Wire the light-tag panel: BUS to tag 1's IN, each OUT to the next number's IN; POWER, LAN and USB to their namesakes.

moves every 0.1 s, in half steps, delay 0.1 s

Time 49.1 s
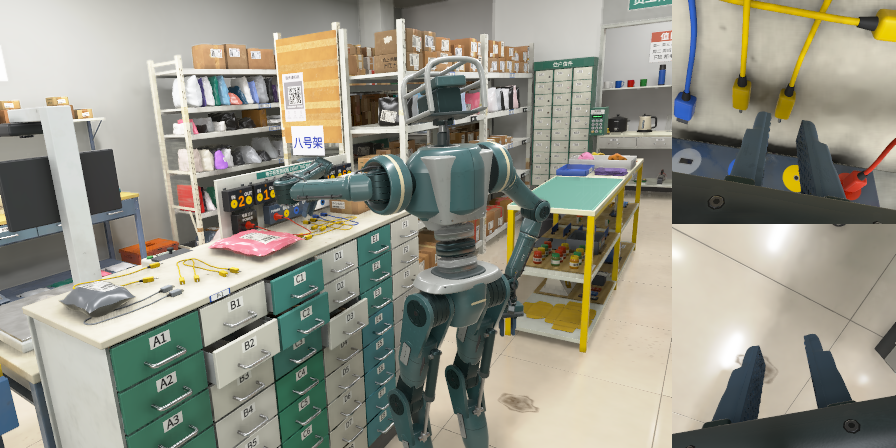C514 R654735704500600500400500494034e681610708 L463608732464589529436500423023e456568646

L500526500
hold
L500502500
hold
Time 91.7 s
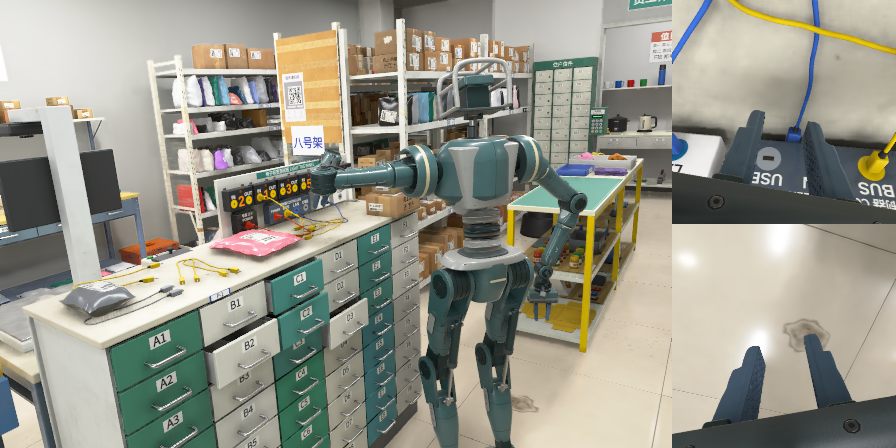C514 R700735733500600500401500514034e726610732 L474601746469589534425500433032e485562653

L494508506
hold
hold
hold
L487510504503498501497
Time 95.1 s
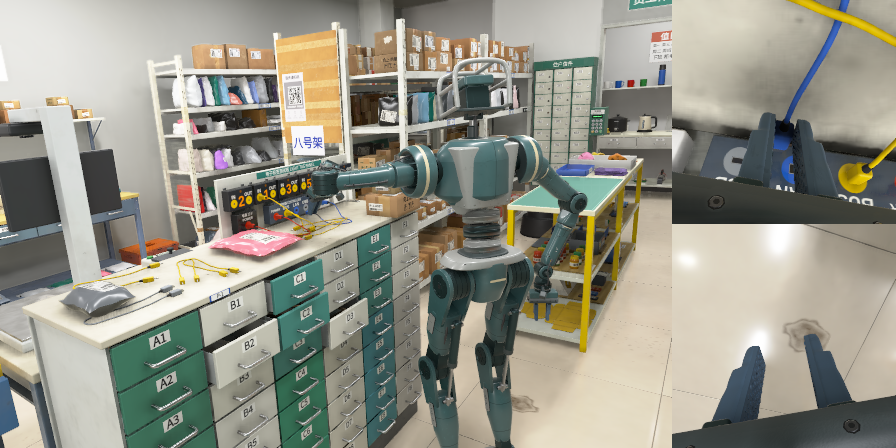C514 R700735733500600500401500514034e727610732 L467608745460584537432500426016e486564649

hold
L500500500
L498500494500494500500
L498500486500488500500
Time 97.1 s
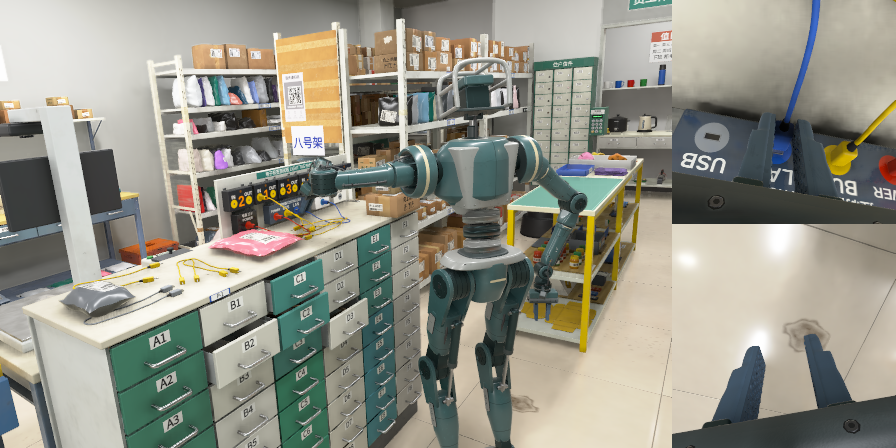C514 R700735733500600500401500514034e726610732 L459606745458585532440500420016e486563652

L478500516503500503500
L474500519504500507500
L473502519504500507500
L471502522506500506500
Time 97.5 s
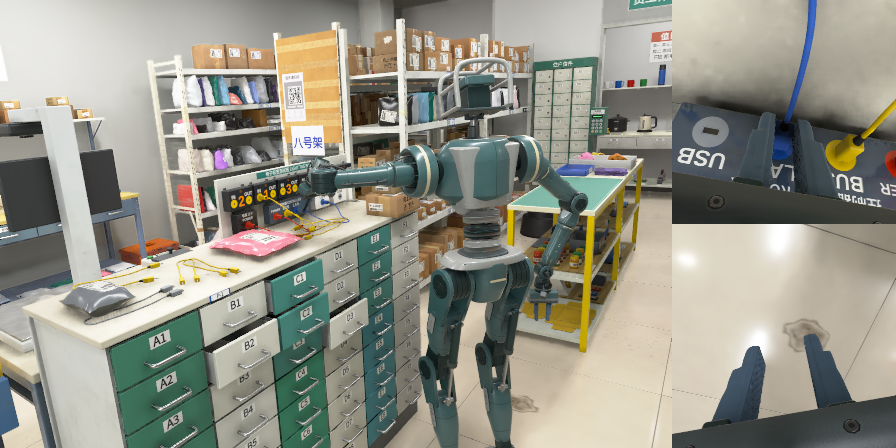C514 R700735733500600500401500513034e727610732 L457605746457584532440499420016e485563654

L471504522506500506500
L474502519
L485502511503500503500
L495502504503500501500
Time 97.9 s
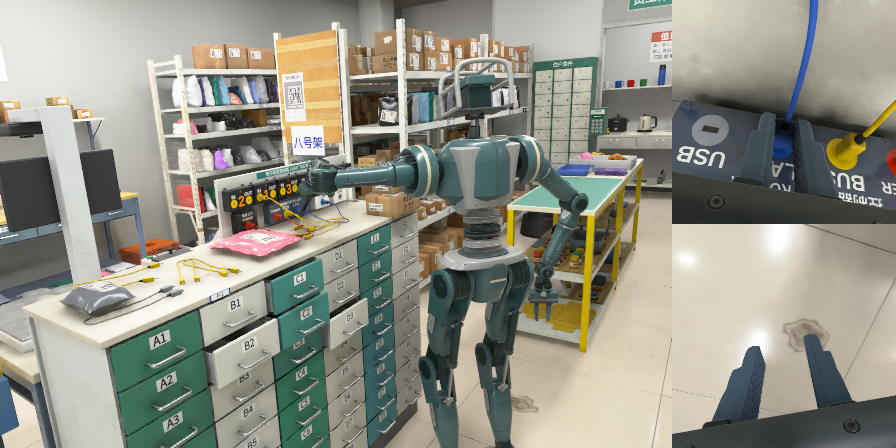C514 R701735733500600500401500513034e727610732 L457605747457584532440499420016e485563654

L497502503
hold
L495500504500502500500
hold
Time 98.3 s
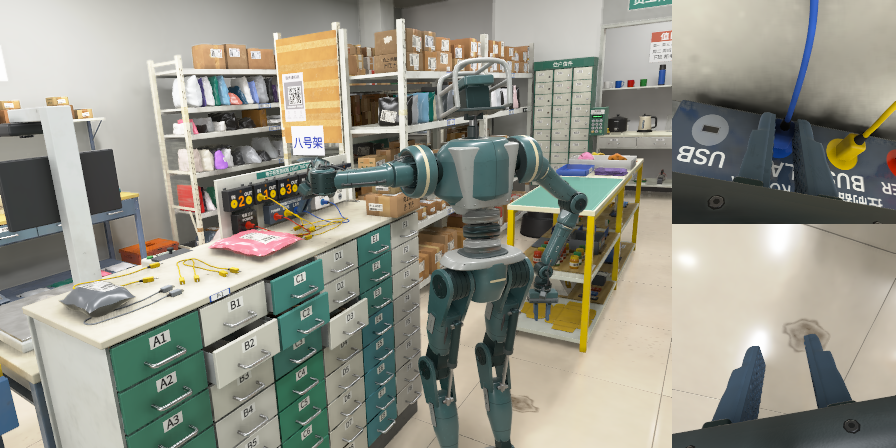C514 R700735733500600500401500514034e726610732 L457605747457584533440500420016e485563654

hold
L501500502
L502500499
L501500502
L497500503500500500513
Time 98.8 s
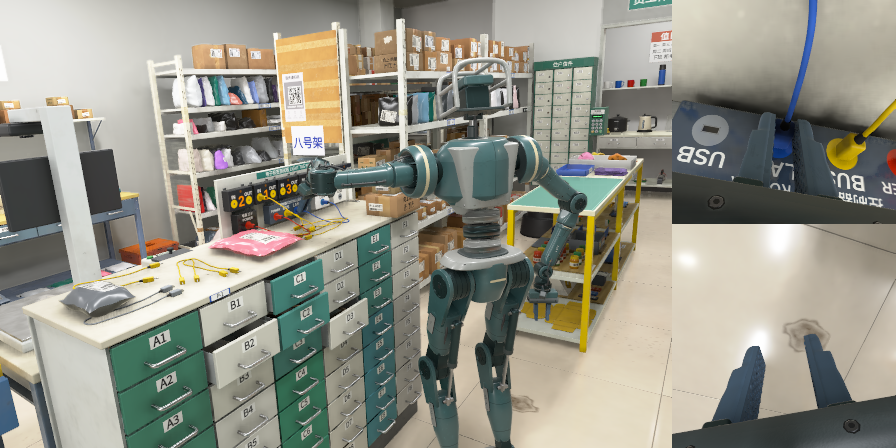C514 R700735733500600500401500514034e726610732 L457605746457584533439500421016e485563653

hold
L500500500
hold
hold
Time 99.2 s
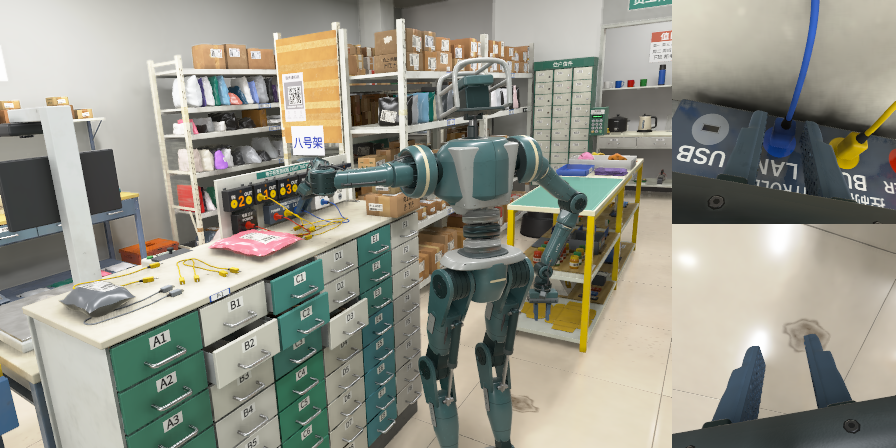C514 R700735733500600500401500514034e727610732 L456605747457584533439499421029e485563654

hold
hold
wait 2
L508488493
L517472486
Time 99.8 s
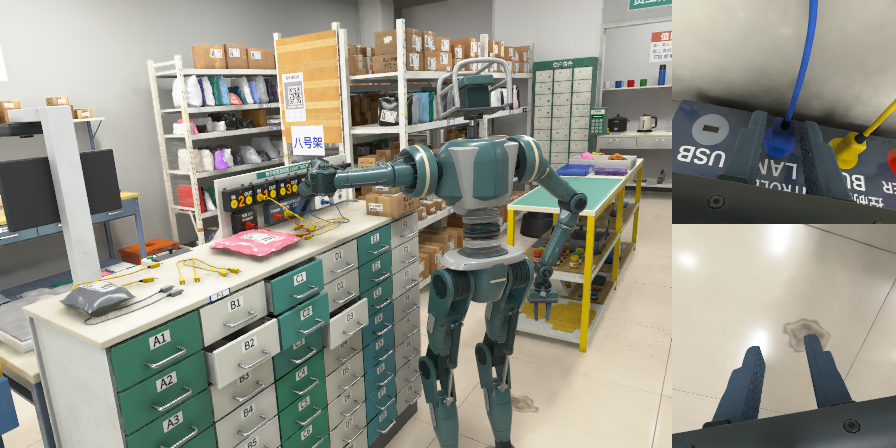C514 R700735733500600500401500514034e727610732 L456605747457584533439500421029e485563654

L527454474499502498500
L536440463499506496503
Re500500500 L542428449496512495500e512514465
L545420437494518494500
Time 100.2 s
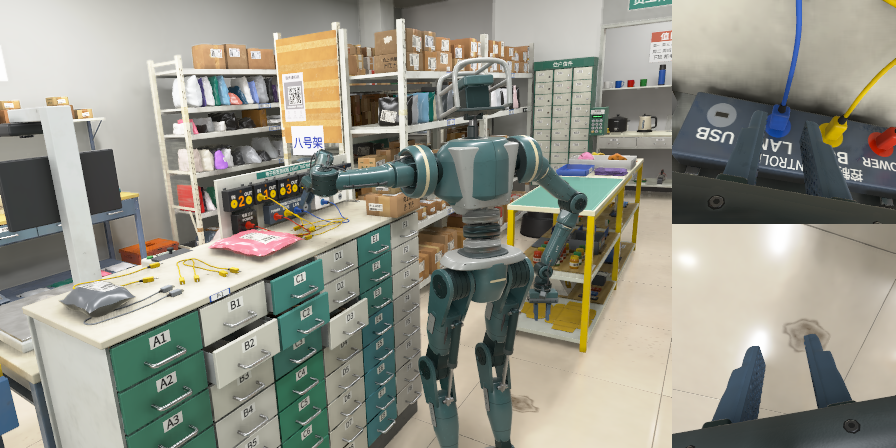C514 R700735733500600500401500514034e727610732 L462596741458585533438500422029e487563649

L543424438494520494500
L538436442494518494500
L528452457494512496500
L516468472497506499500
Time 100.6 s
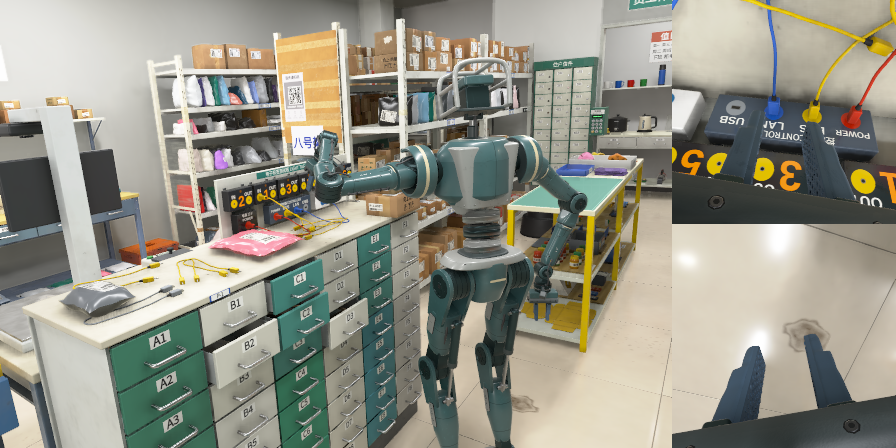C514 R700735733500600500401500514034e727610732 L472579728467587535428500431032e489566642

L508486487
hold
L500500500
L498500501
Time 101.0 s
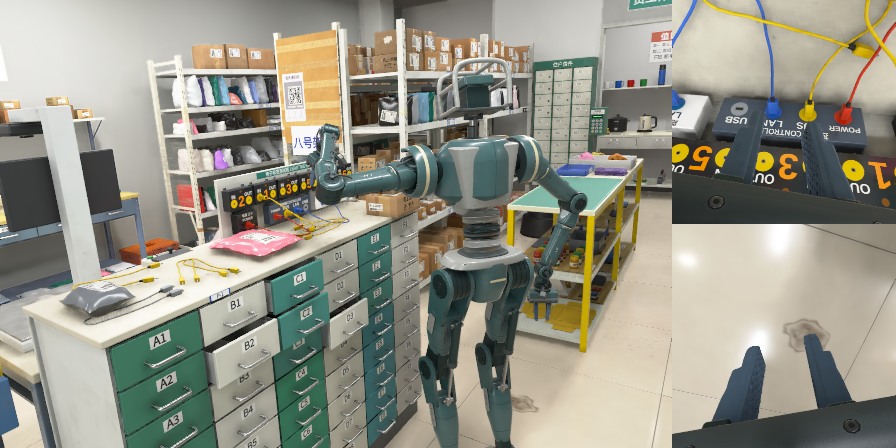C514 R700735733500600500401500514034e727610732 L474575724468588535426500433032e490567641

hold
B499502501
B497505502
B496507504
B494510505
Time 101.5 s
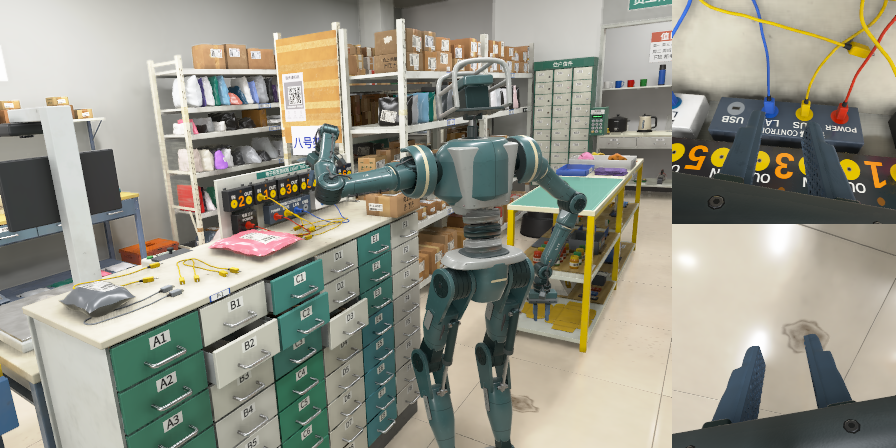C514 R699735732500600500401500513034e726610731 L473575722468588535426500433032e489567640

B492513507
B491516508
B489519510
B487521511
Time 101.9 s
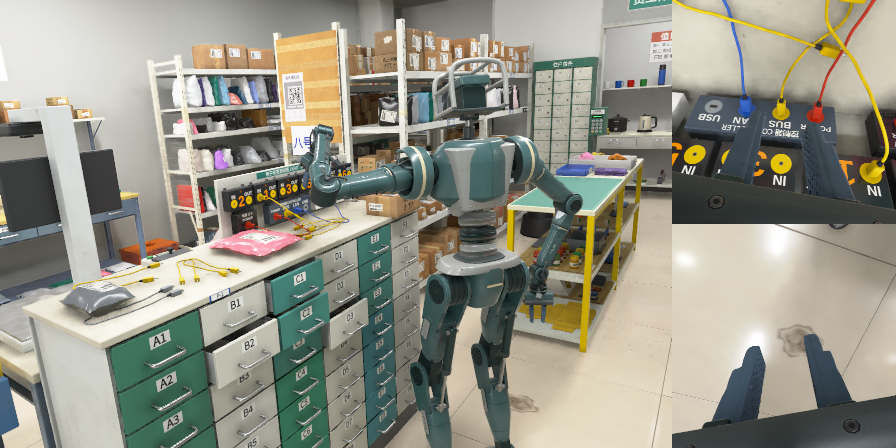C514 R693735729500600500401500511034e720610728 L467575713467588534428500431032e486567632

B486523512
B485526513
B484528515
B482530516
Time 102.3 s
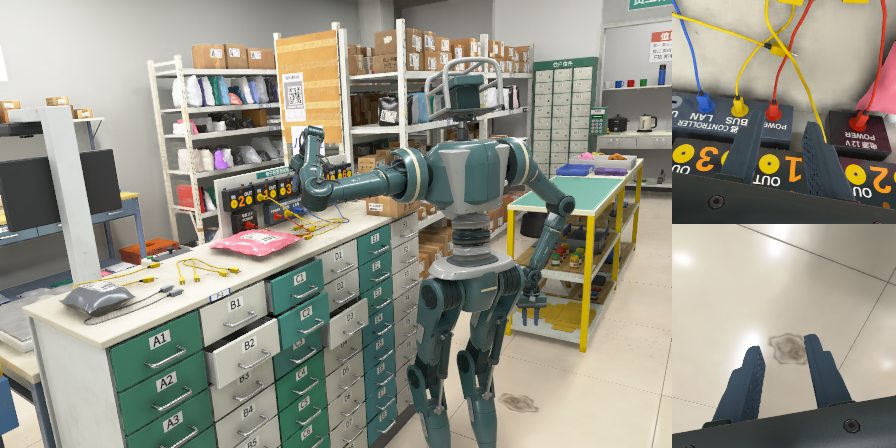C514 R683735722500600500400500507034e711610723 L458575698466588533430500428032e480567618

B481532516
B480533517
B479534518
B478535519
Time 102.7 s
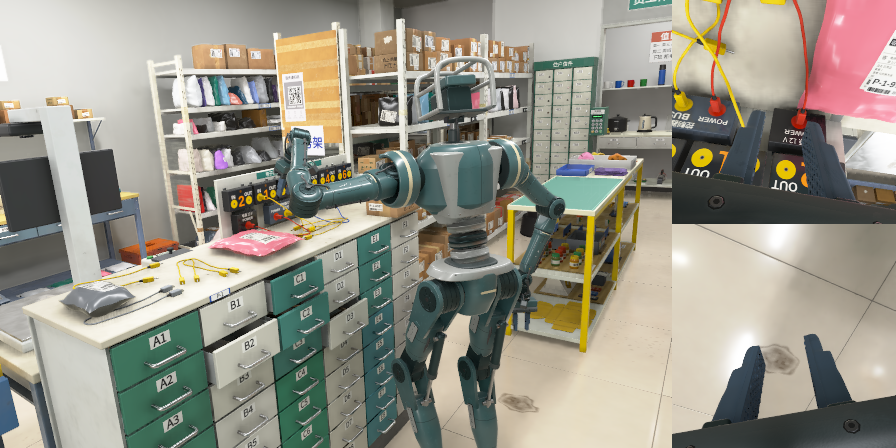C514 R670735712500600500400500502034e698610715 L446575677464588531434500425032e473567599

B478536519
B478537519
B478538520
B477539520
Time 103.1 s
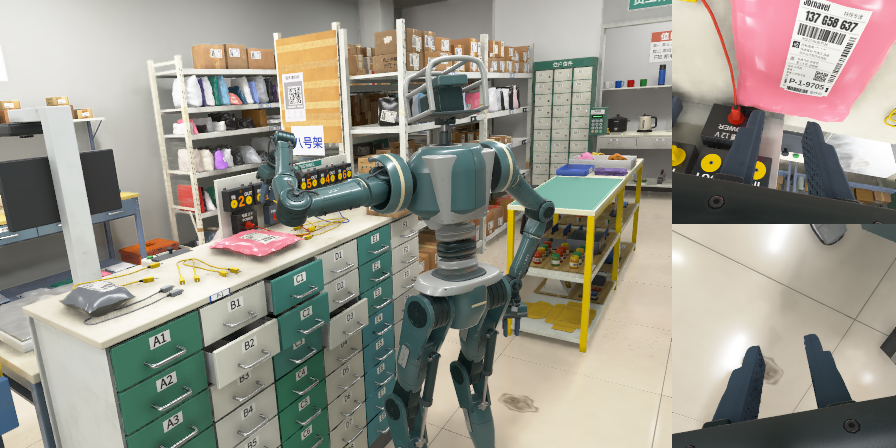C514 R656735701500600500400500496034e684610705 L435575652462588529439500421032e466567576

B477538520
B477538520
B477538520
B478537519
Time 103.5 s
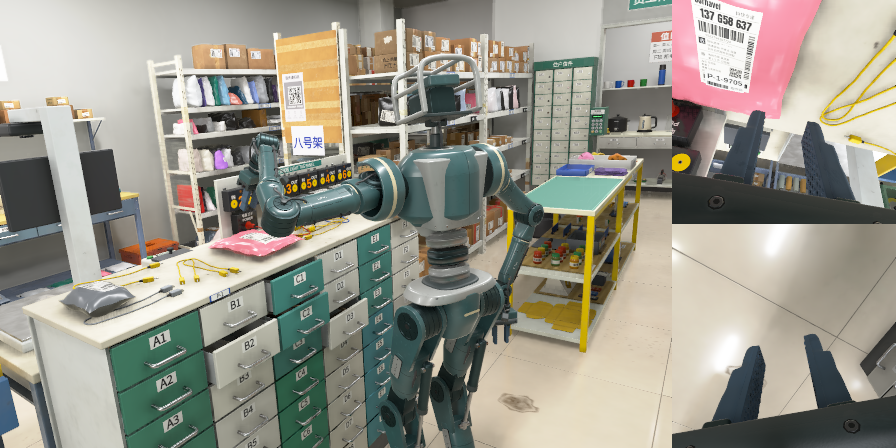C514 R641735688500600500401500489034e669610694 L424575625461588527444500417032e460567551

B478536519
B479535519
B480534518
B481532516
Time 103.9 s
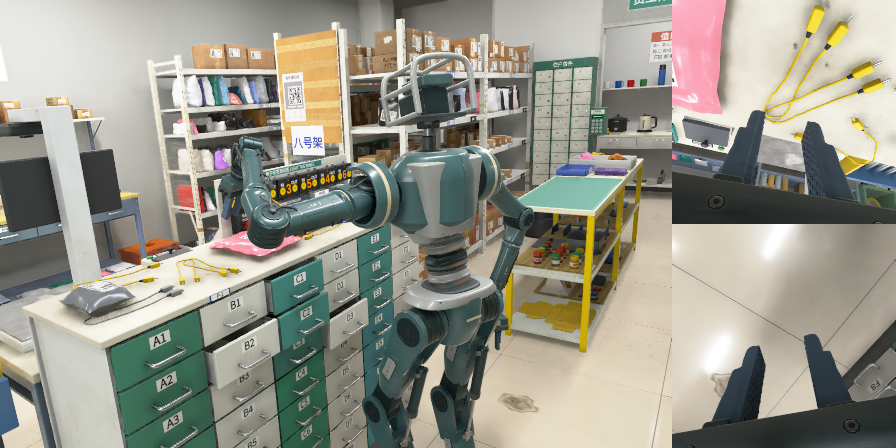C514 R629735675500600500401500484034e656610682 L416575599459588524449500414032e456567527

B481530516
B482529515
B484527514
B486525513
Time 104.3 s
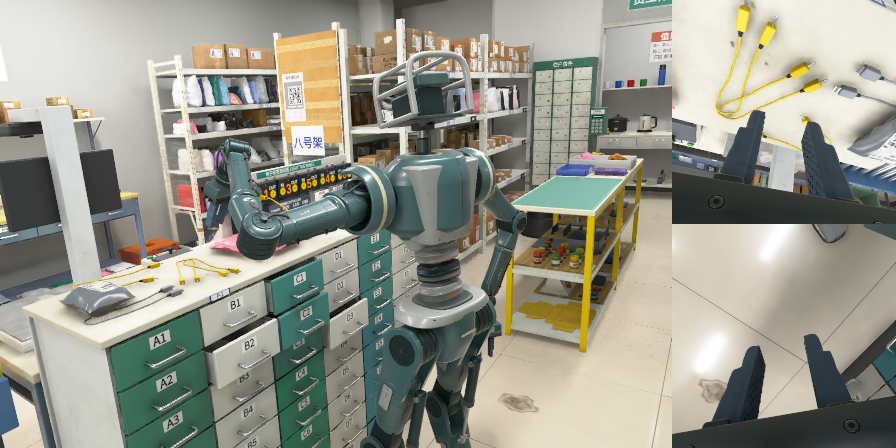C514 R619735663500600500402500479034e645610672 L410575577458588522453500412032e453567507

B487523512
B488520510
B490517509
B492514508
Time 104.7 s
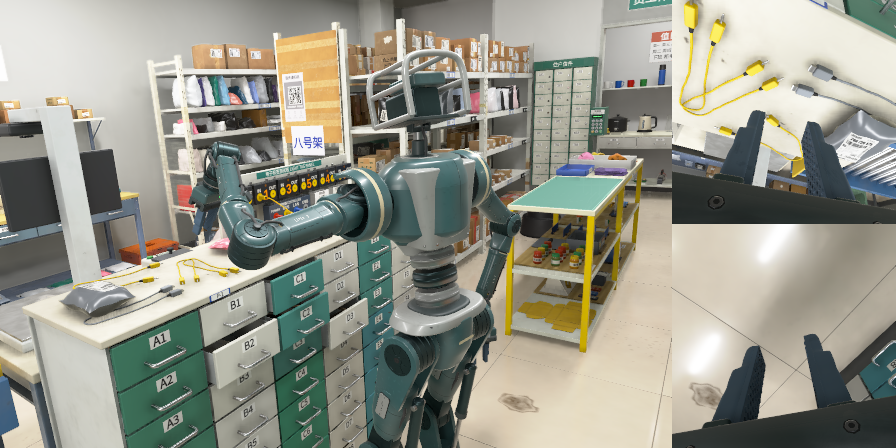C514 R612735654500600500403500475034e638610664 L406575561457588521456500410032e452567492

B493512506
B495509504
B496506503
hold
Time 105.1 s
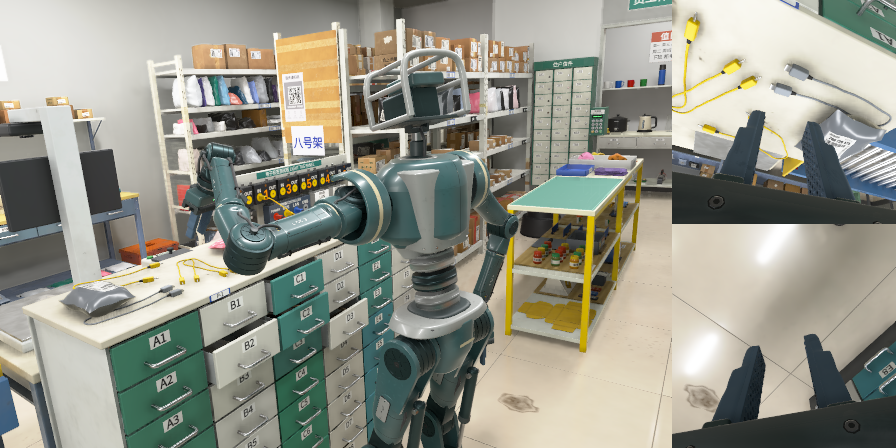C514 R609735650500600500404500474034e634610660 L404575553457588520458500409032e452567484

hold
hold
hold
hold
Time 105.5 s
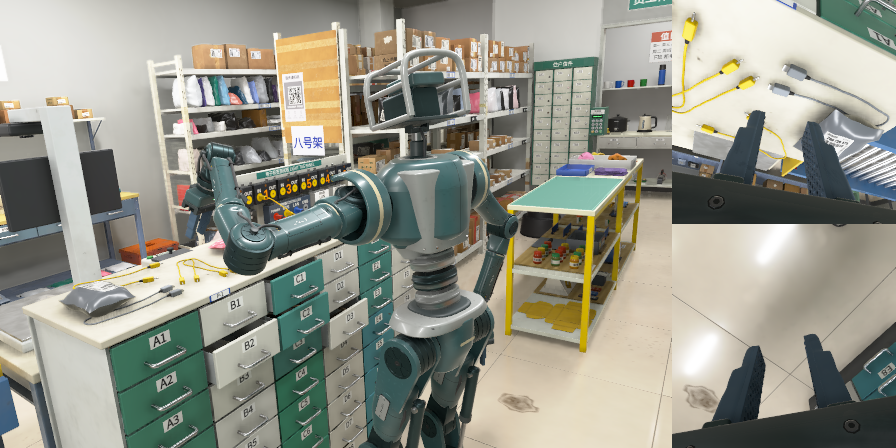C514 R609735650500600500404500474034e634610659 L405575553457588520458500409032e452567483

L489506499500510500500
L479514500500522500500
L473522500500538500500
L469526502499552498500
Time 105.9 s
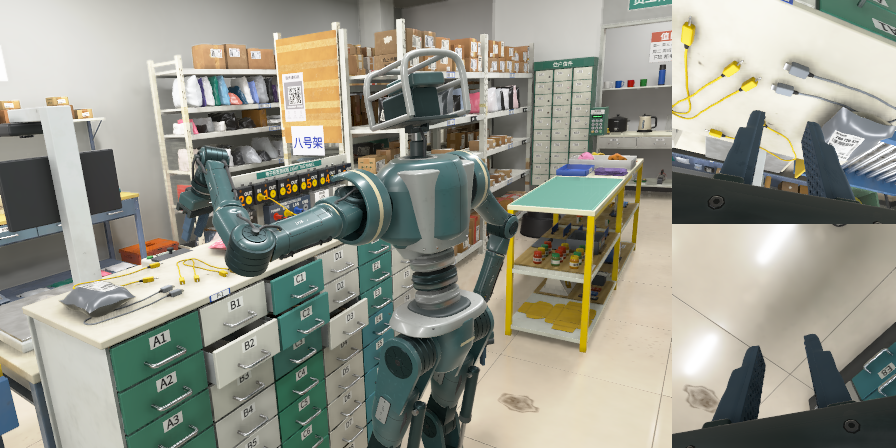C514 R609735650500600500404500474034e634610659 L401577553460588525447500415032e452567482

L467526502499560498500
L470524503502564499500
L473524502502566499500
L475522500500566500500
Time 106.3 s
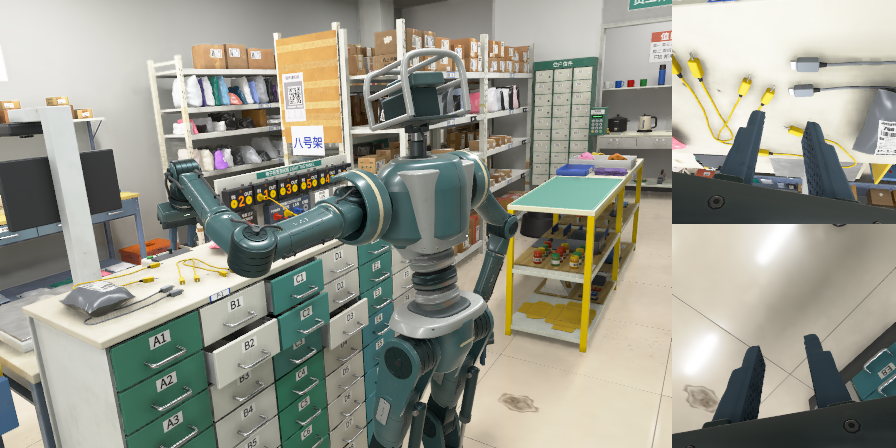C514 R609735650500600500404500474034e634610659 L395583554476588540415501447032e454568481

L477520499498566501500
L477522499498566501500
L476522497501566502500
L478524497501564502500
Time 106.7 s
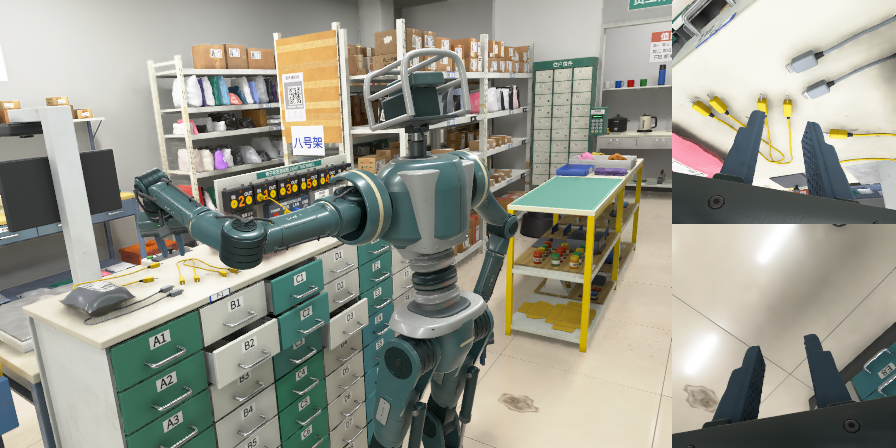C514 R609735650500600500404500474034e634610659 L389588553498589546400500495032e449565486

L480528496500564500500
L479534494500564500500
L482540495500560500500
L486542496501552502500
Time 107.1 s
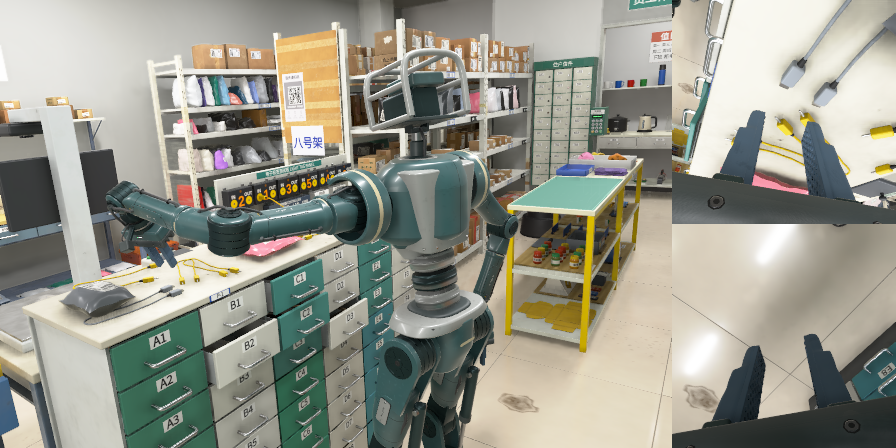C514 R609735650500600500404500474034e634610659 L384595552520588542410500543032e440561495

L492536496499534503500
L497530497498516501500
L499516498500506500500
hold
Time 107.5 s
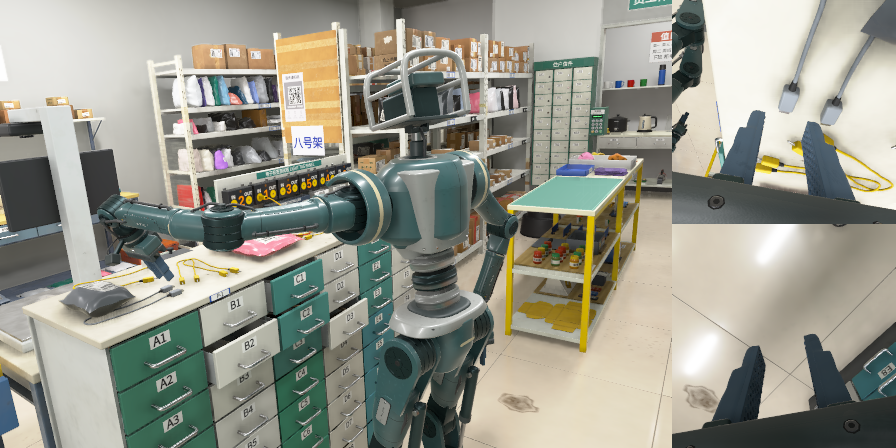C514 R609735650500600500404500474034e634610659 L383602552529589536421501562032e436561502

L499500498
hold
L501502502500500500497
L506516511
L511530520500500500497
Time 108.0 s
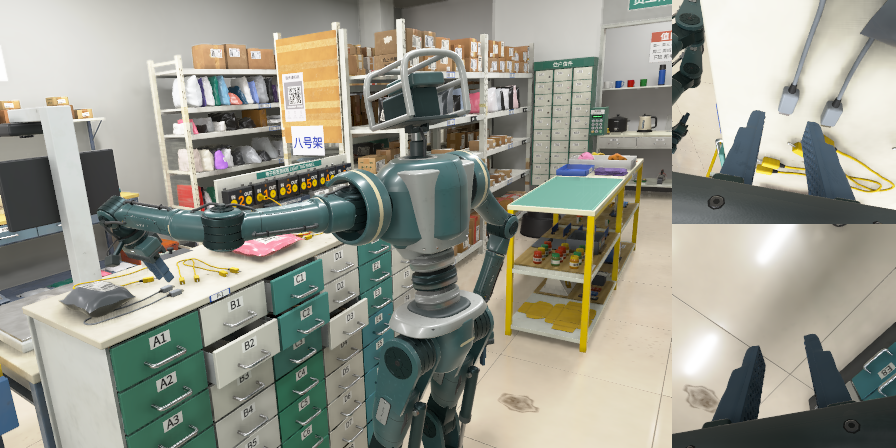C514 R609735650500600500404500474034e634610659 L383603552529589536421500562029e436561502

L511542522
L510548518
L507540510
L503528503
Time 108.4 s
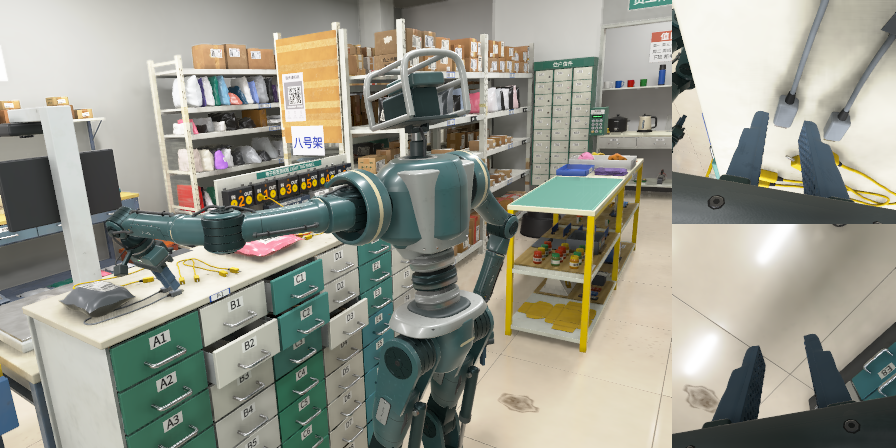C514 R609735650500600500404500474034e634610659 L385611556529589536422500562026e436562502

L500514500
hold
hold
L500500500500502500474
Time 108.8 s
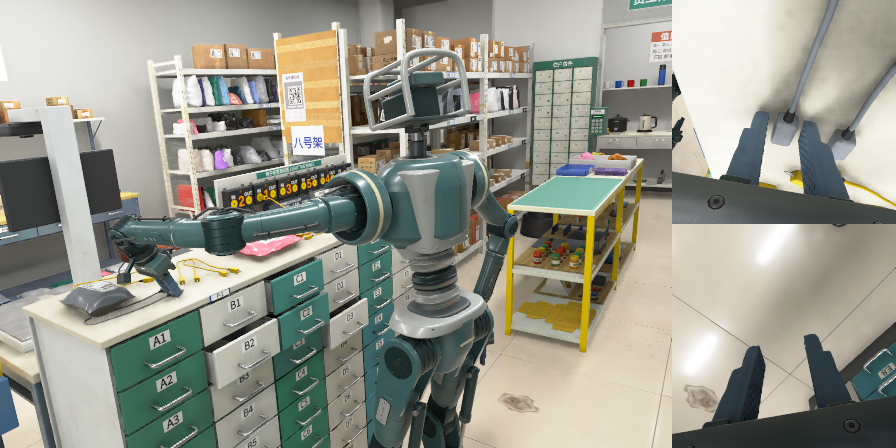C514 R609735650500600500404500474034e634610659 L385615556529589536422500562026e436563501

hold
hold
hold
hold
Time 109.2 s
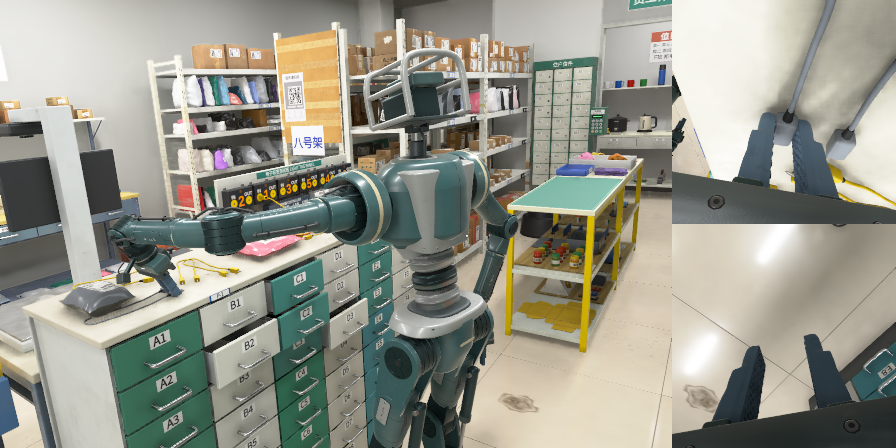C514 R609735650500600500404500474034e634610659 L385615557529589536422500563016e436563502

hold
L501496497500494500500
L503492495502488499500
L505486490502478499500
L506480486500470500500
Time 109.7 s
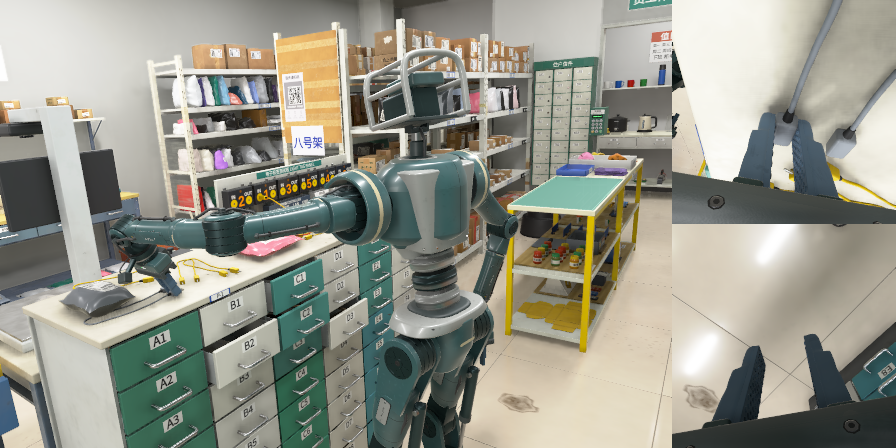C514 R609735650500600500404500474034e634610659 L386614556527588539418500557016e437563500

L507474481500468500500
L504468480500468500500
L501456477502464499500
L500444473502460499500
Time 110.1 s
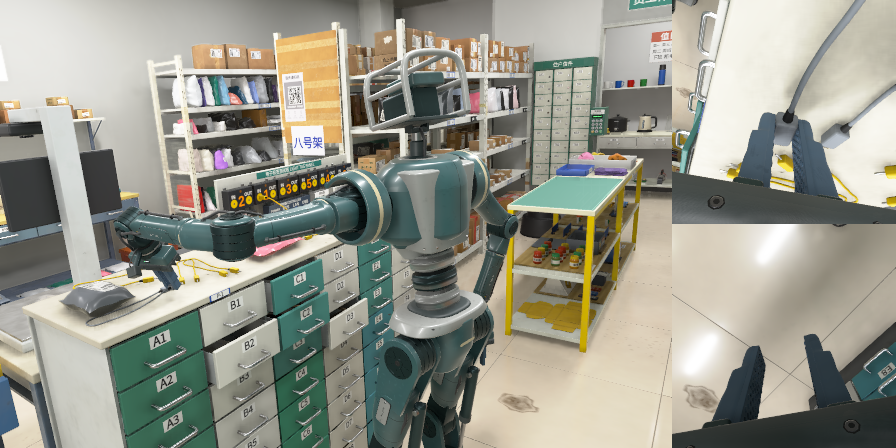C514 R609735650500600500404500474034e634610659 L387607551516588544406500535016e443563492

L500432466502450499500
L499424463503444501500
L499416463504442501500e536514469
L498410469506446500500
